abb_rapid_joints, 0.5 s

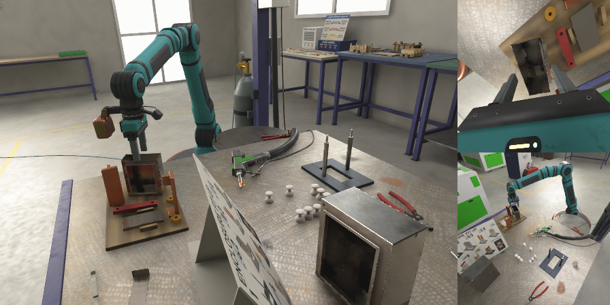R joints 29 17 88 0 75 79, 732 -367 167, 0 0 -100, 95 -30 0, 70. Camera 1716 -324 562, -88 24 -40, 28 96 -5
MoveAbsJ [28.6,17.4,87.8,-0.1,74.7,79.1], vmax, fine, tool0;
g_MoveTo 70.0;

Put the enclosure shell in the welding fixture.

MoveAbsJ [28.6,17.6,89.0,-0.1,73.2,79.2], vmax, fine, tool0;
